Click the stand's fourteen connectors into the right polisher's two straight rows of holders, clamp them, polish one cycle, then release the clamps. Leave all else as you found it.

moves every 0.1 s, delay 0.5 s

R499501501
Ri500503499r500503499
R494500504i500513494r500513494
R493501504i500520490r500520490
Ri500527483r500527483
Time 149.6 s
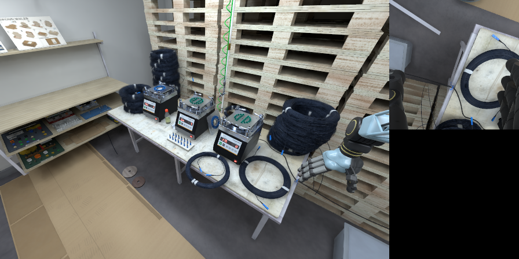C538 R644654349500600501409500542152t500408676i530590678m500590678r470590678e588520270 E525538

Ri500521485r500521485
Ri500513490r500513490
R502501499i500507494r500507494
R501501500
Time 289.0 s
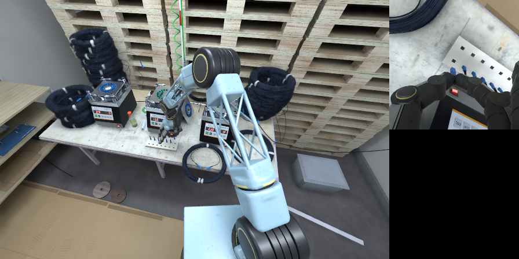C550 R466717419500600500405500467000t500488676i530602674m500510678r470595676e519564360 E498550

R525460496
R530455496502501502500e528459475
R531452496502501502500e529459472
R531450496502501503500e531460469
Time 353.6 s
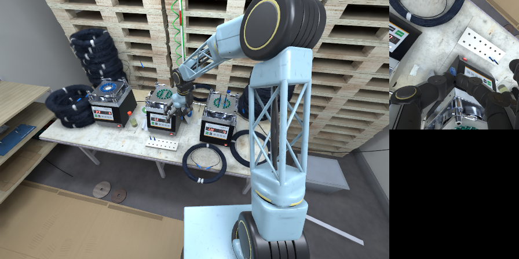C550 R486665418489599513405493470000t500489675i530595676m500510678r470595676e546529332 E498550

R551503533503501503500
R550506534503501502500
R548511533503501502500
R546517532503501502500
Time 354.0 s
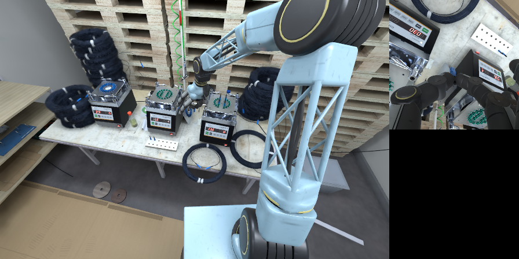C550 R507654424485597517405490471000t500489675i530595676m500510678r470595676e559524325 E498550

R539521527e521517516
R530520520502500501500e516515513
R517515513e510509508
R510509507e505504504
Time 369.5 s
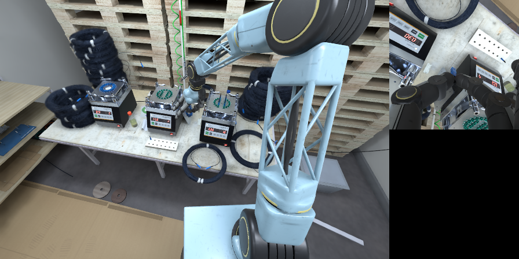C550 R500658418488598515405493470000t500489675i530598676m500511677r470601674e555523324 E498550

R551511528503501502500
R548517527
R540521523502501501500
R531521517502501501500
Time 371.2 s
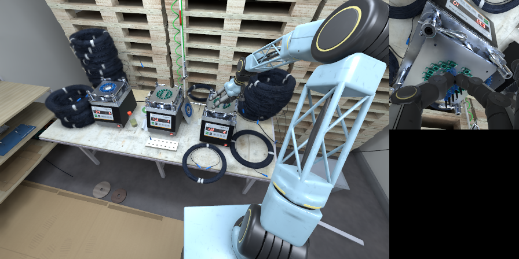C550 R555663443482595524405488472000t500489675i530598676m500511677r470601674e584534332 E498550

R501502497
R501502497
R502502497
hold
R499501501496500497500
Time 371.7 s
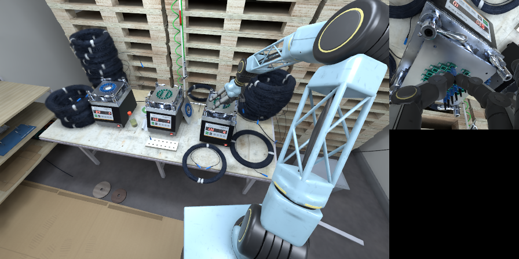C550 R555665443480595524405487471000t500489675i530598676m500511677r470601674e586535333 E498550

R498500505491500495500
R495501508488500493500
R495502509487500493500
R495502509487500493500
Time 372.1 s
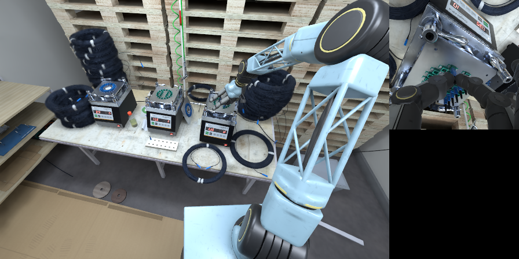C550 R556665442479595524405487471000t500489675i530598676m500511677r470601674e587535332 E498550

R495502509487501493500
hold
R498501502497500498500
hold
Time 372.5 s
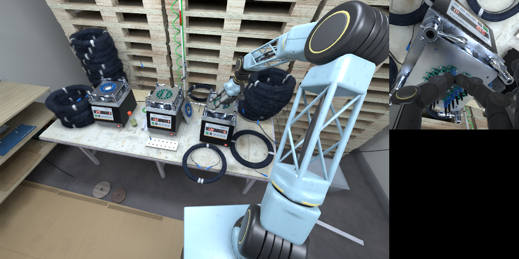C550 R555665443484598514405489472000t500489675i530598676m500511677r470601674e583537337 E498550

hold
hold
hold
R501505500
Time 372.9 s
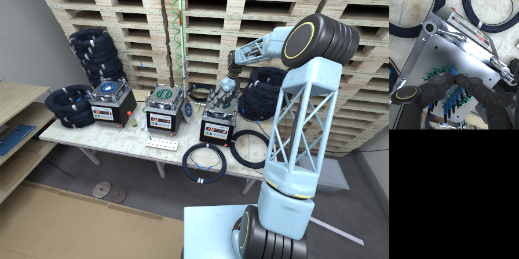C550 R553666446492600498404492474000t500489675i530598676m500511677r470601674e576544346 E498550

R500509500
R500512500
R500511500
R501512500
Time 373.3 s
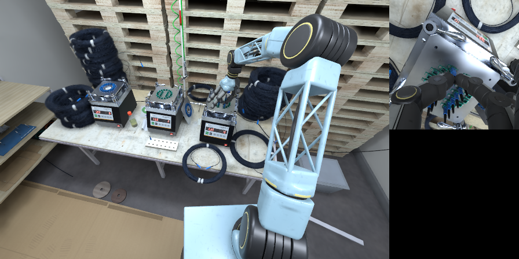C550 R553666446493600498404493474000t500489675i530598676m500511677r470601674e576544346 E498550

R500513500499500500500
R500511500
R500508500
R501505500
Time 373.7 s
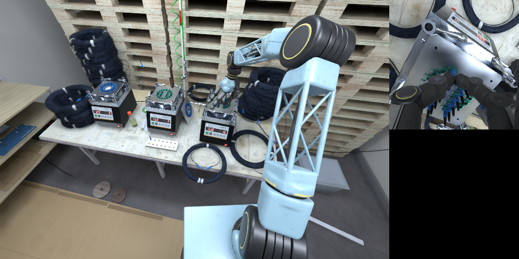C550 R553668446493600498404493474000t500489675i530598676m500511677r470601674e576545347 E498550

R501502500
R500500500
R500498500
R500498500
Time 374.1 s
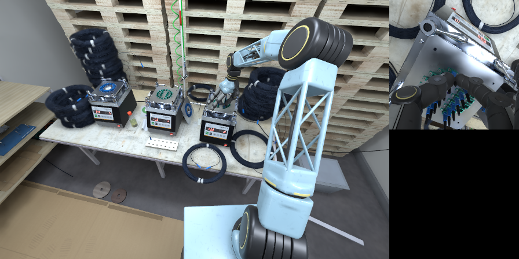C550 R553670447493600498404492474000t500489675i530598676m500511677r470601674e576546349 E498550

hold
hold
Rt500505498m500492497r500503498
R500500500t500501500m500499500r500501500
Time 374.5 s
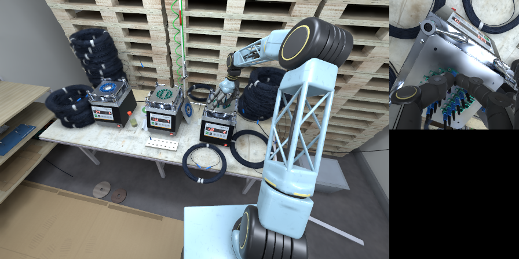C550 R553669446493600498404492474000t500489675i530598676m500511677r470601674e576546348 E498550

Rt500499500m500501500
hold
Rt500499499m500500499
Rt500498499i500502499m500501499
Rt500494500i500506497m500505500r500505497
Ri500515491r500513491
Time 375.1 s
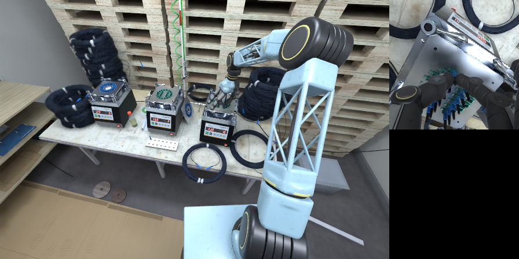C550 R553669446493600498404492474000t500488676i530598676m500512678r470601675e576545348 E498550

Ri500519488m500503500r500515489
R500497499i500516488r500510493
R500490499i500511492r500511491
R497480498i500507494r500508493
R492471495i500505496
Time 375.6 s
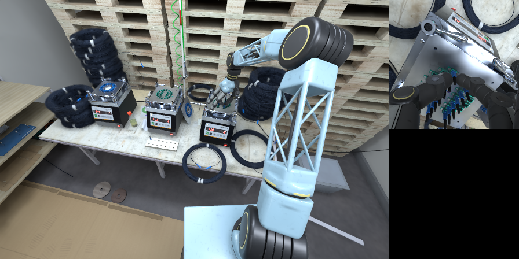C550 R553669446493600498404492474006t500485675i530600675m500514678r470603673e576545348 E498550

R480472489r500503497
R465482480
R453494474500499499500
R450499471
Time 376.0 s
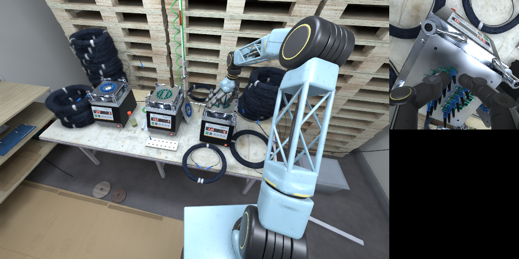C550 R553667446493600498404492474013t500481676i530619661m500517678r470618662e576544347 E498550

R450499471500499499500
R451499471
R450501473
R448503474500499499500
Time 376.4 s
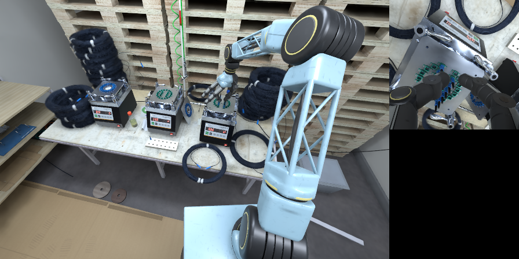C550 R546657442493600498404492474013t500481676i530625657m500517678r470624657e572538342 E498550

R447507476
R447512480
R448518485500499500500
R449523489500499499500
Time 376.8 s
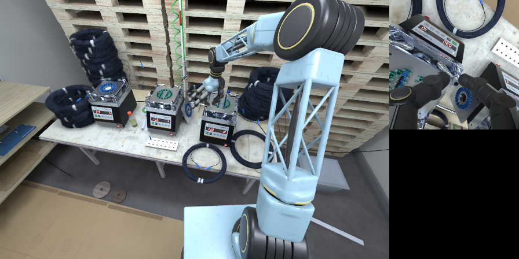C550 R526656431494600498404494473013t500481676i530624657m500517678r470624657e563532336 E498550

R449528494
R451531498501499499500
R455535502
R457537505501499500500
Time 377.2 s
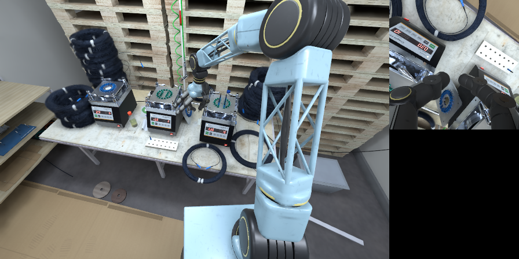C550 R505658421496600499404495472013t500481676i530624657m500517678r470624657e554530335 E498550

R457539506501499500500
R457539507
R457539506501499500500
R457539506501499499500
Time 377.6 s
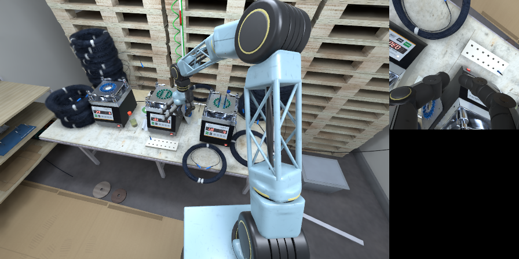C550 R484669418497600498404497471013t500481676i530624657m500517678r470624657e542536341 E498550

R457539507
R457539507501499500500
R458539507501499500500
R458539507
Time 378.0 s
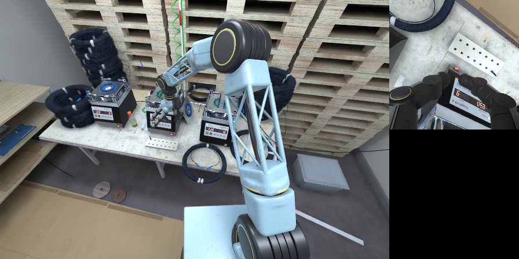C550 R467684420498600499405498470013t500481676i530624657m500517678r470624657e529548350 E498550

R457539507502499500500
R458539507
R461536506
R465532506
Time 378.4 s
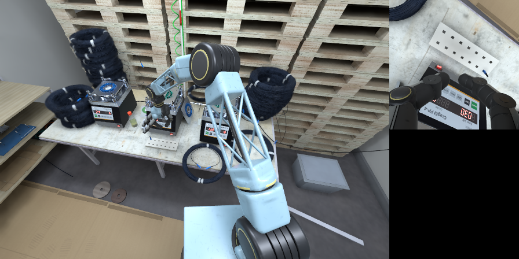C550 R449699423500600499405499469013t500481676i530624657m500517678r470624657e516563358 E498550

R473524505
R482516503
R491509502
R497504501
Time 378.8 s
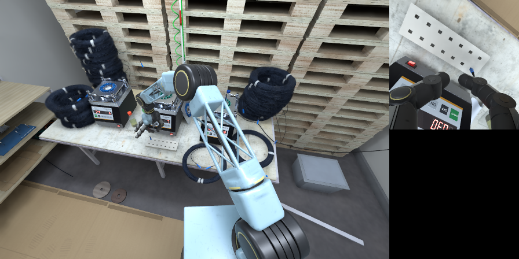C550 R432714426500600499405500468013t500481676i530624657m500517678r470624657e501580362 E498550

hold
hold
R500501500
hold
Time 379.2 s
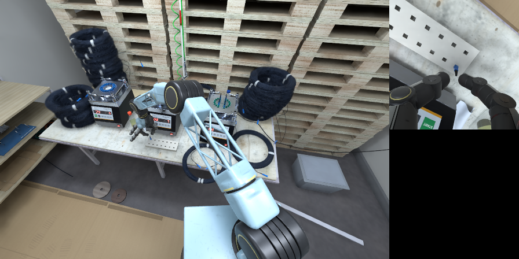C550 R420725427500600500405500468013t500481676i530624657m500517678r470624657e493594363 E498550

hold
hold
R500506500
R500511500
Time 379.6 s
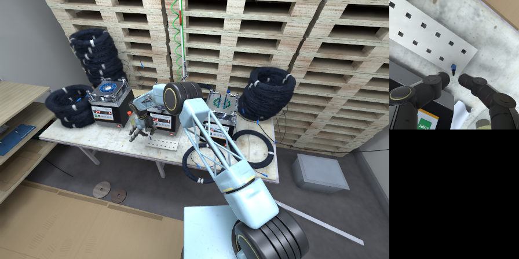C550 R419726428500600500405500467013t500481676i530624657m500517678r470624657e492594363 E498550

R501517500
R501518501
R500515501
R500509500
R500504499
hold
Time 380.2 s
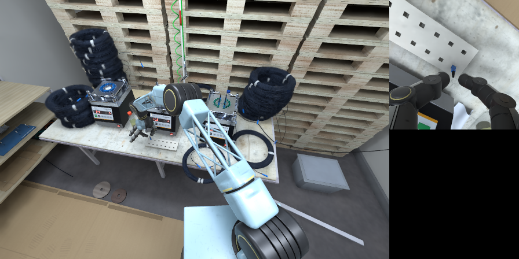C550 R419728428500600500405500467013t500481676i530624657m500517678r470624657e491596363 E498550

R500501500
hold
hold
R501501501
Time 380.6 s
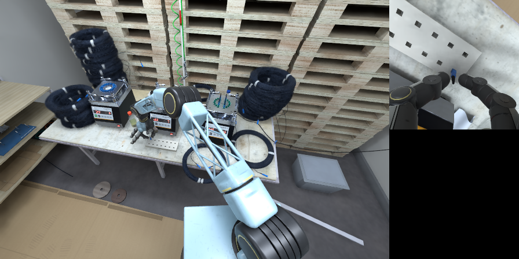C550 R419733428500600500405500467013t500481676i530624657m500517678r470624657e491600364 E498550

hold
hold
R500501500
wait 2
Rt500504500m500498500
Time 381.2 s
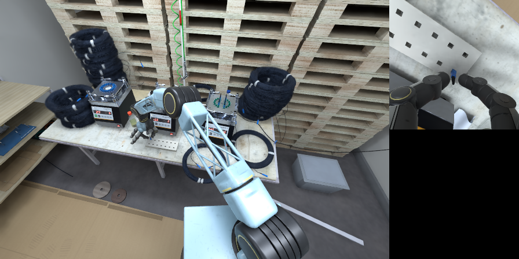C550 R419733428500600500405500467013t500481676i530624657m500517678r470624657e491600364 E498550

Rt500505500m500496500
Rt500505500
Rt500505500m500496500
Rt500505500m500496500
Rt500505500m500496500
Rt500502499m500497499
Rt500505497i500498502m500491496r500496504
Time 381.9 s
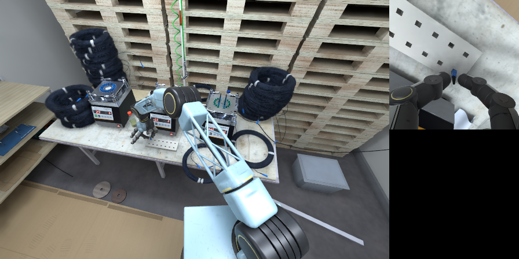C550 R419733428500600500405500467009t500483676i530624657m500515678r470624657e491600364 E498550

Rt500509495i500494505m500484492r500493506
Rt500510495i500491508m500483492r500493506
Rt500511496i500492506r500492506
Ri500492506r500492506
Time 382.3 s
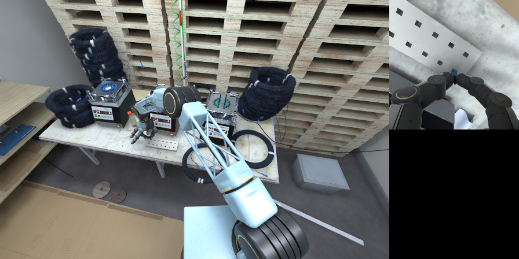C550 R419733428500600500405500467001t500488676i530624657m500512678r470624657e491600364 E498550

Ri500492506r500492506
Ri500492505r500492505
Rt500510495i500494504r500492505
R500500500r500492505
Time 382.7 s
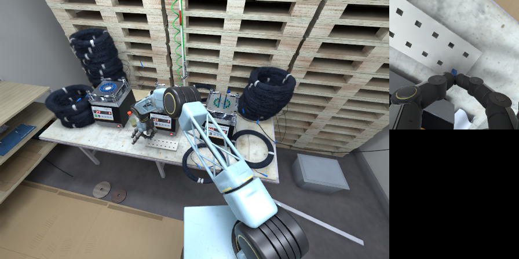C550 R419733428500600500405500467000t500489675i530619662m500511677r470619662e491600364 E498550

R500496500i500495502r500492504
R500491500i500497502r500495503
R500482500i500496502r500496502
R501475500i500496502r500497501
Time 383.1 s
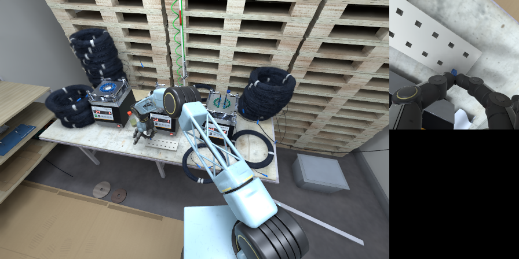C550 R419733428500600500405500467000t500489676i530609670m500511677r470609669e491600364 E498550

R500468500i500498501r500498501
R500468500499500499500i500498501r500498501
R500479500
hold
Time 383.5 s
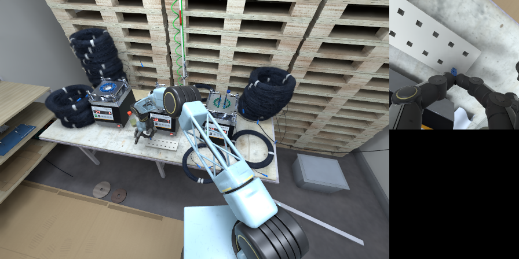C550 R419731428500600500405500467000t500489675i530603673m500511677r470600674e491599363 E498550

R500501500500500500500
R500501500
hold
hold
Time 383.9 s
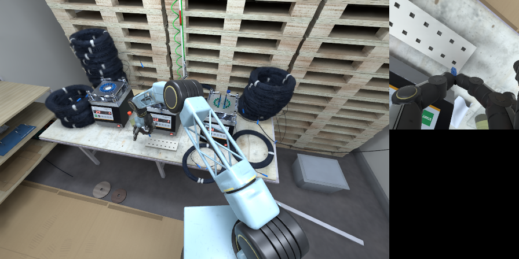C550 R419721428500600501405500467000t500489675i530600674m500511677r470597676e493591362 E498550

R508494499
R517486497
R528475496501500501500
R536469494501500501500
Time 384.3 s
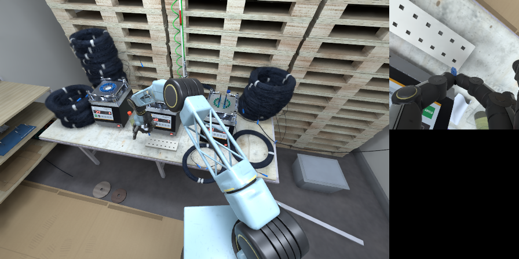C550 R419718428500600500406500467000t500489675i530599675m500511677r470596676e493590362 E498550

R541464494502501502500
R544462493502501502500
R545462493502501502500
R545462493
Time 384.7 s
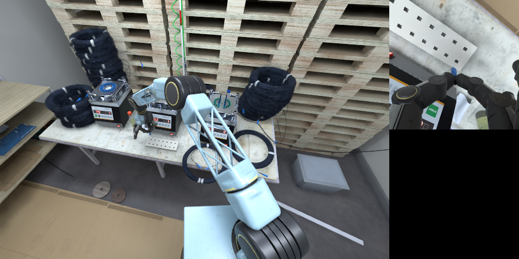C550 R423715428500600500405500467000t500489675i530599675m500511677r470596676e495586361 E498550

R545462493501501502500
R545461493502501502500
R545461493503501502500
R544461493502500502500
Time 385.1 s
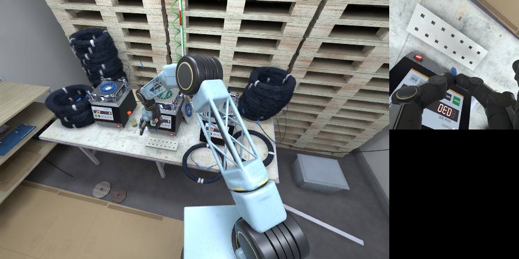C550 R438701425498600504405499468000t500489675i530599675m500511677r470596676e508567357 E498550

R545462493502501502500
R546462494502501502500
R547464496502501502500
R548467499502501502500
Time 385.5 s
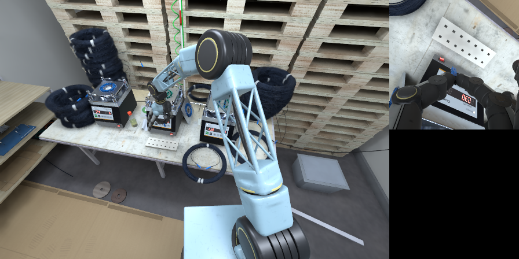C550 R453688423495600506405497469000t500489675i530599675m500511677r470596676e523549350 E498550

R551471504503501503500
R553475508503501503500
R554481513502501503500
R554488518502501502500
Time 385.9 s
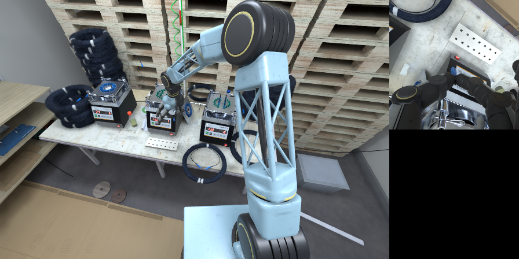C550 R474669419491599512405495470000t500489675i530599675m500511677r470596676e537534338 E498550

R554495524502501502500
R553499527503501502500
R553504529503501502500
R552507529503501502500
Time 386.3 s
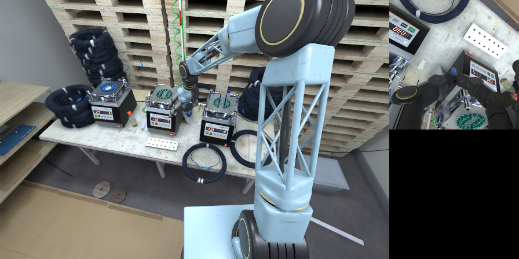C550 R494657421488598516405493471000t500489675i530599675m500511677r470596676e551525327 E498550

R551512528502500502500
R548517527502500502500
R540520523
R530520517502501501500
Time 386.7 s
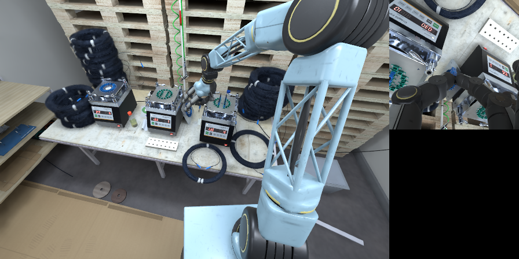C550 R516653429485597520405491472000t500489675i530599675m500511677r470596676e563524326 E498550

R518515510
R510510506
R505504503
hold
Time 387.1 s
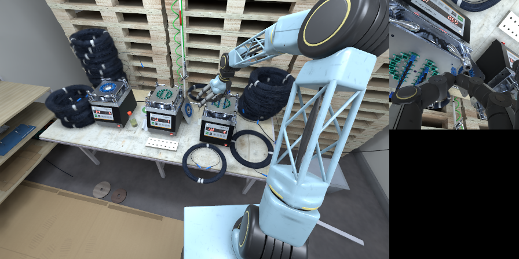C550 R536657441482596523405489471000t500489675i530599675m500511677r470596676e575530331 E498550

hold
hold
hold
hold
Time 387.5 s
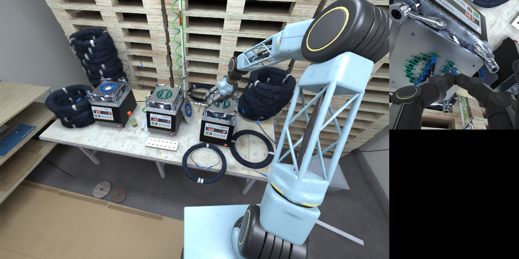C550 R545663446481595524405488472000t500489675i530599675m500511677r470596676e580535335 E498550

hold
R500504500501500501500
R500507499501499501500
R501507498
R501504498
R501502498500500501500
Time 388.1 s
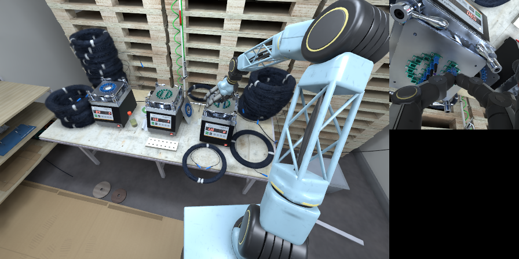C550 R546663446481595524405488472000t500489675i530599675m500511677r470596676e581535335 E498550

R501502497
R502502497
R501502498499500499500
R500501501495500497500
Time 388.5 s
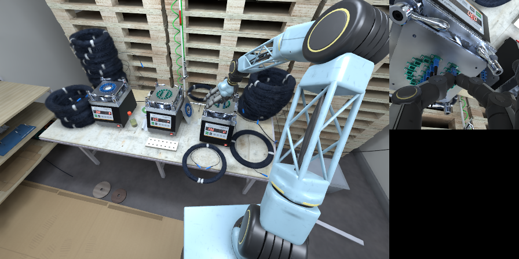C550 R546665446480595525405488471000t500489675i530599675m500511677r470596676e582535335 E498550

R498501505491500495500
R495501508488500494500
R495502508487500493500
R495501509487500493500
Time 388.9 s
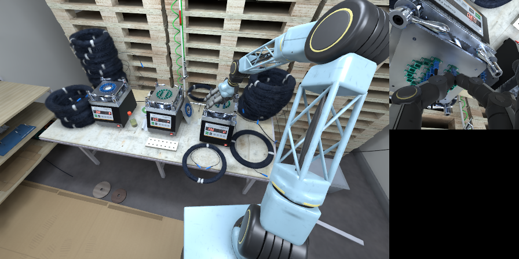C550 R546665445479595525405487471000t500489675i530599675m500511677r470596676e583535335 E498550

R496502508488500493500
R496502506492501495500
hold
hold
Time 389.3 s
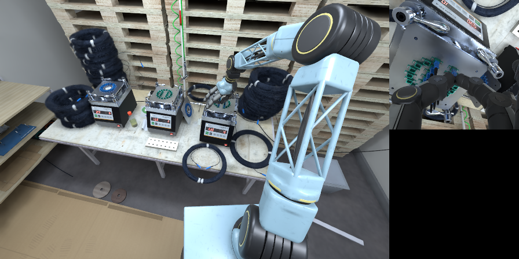C550 R545665446486598513404489473000t500489675i530599675m500511677r470596676e579538340 E498550

hold
hold
hold
R500504500
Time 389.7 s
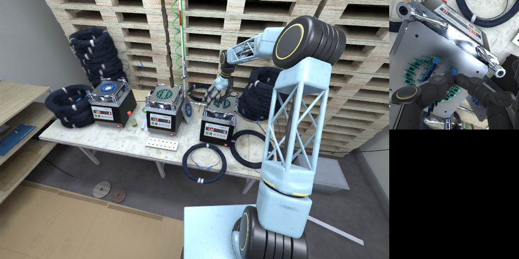C550 R544666449493600499404493474000t500489675i530599675m500511677r470596676e572545348 E498550

R501508500
R501511500
R500511500
R500512500
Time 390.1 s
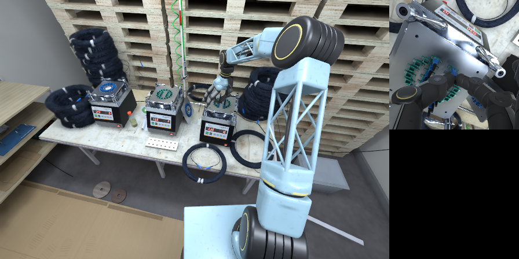C550 R544666449493600499404493474000t500489675i530599675m500511677r470596676e572545349 E498550

R500513500
R500512500
Rt500508497i500499500r500499500
R500505499
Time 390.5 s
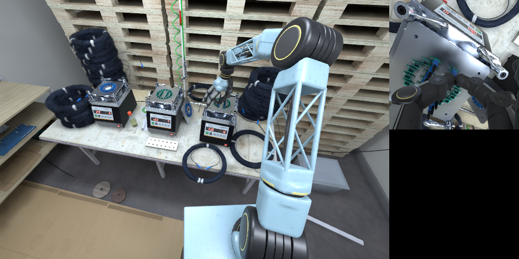C550 R544668449493600499404493474000t500490675i530599675m500511677r470596676e572546350 E498550

R500503500i500498500r500499500
R500501500i500497501
R500499500
hold
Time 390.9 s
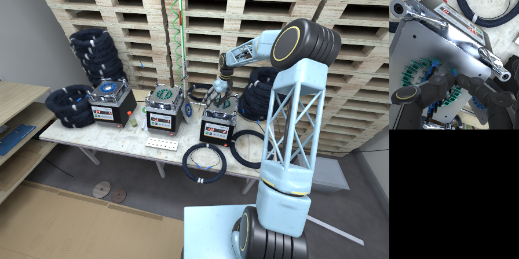C550 R544670449493600499404493474000t500490674i530599675m500512677r470596676e572547351 E498550

hold
hold
R500500499
R500499499
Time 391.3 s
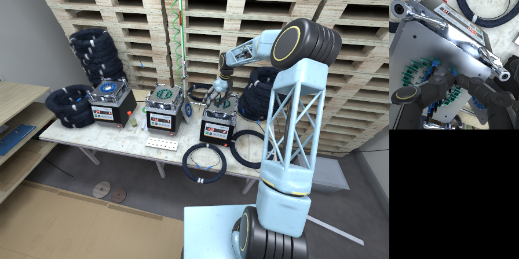C550 R544669449493600499404493474000t500489675i530596676m500511677r470594676e572546350 E498550

hold
hold
hold
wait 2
R501500500t500505498m500491496
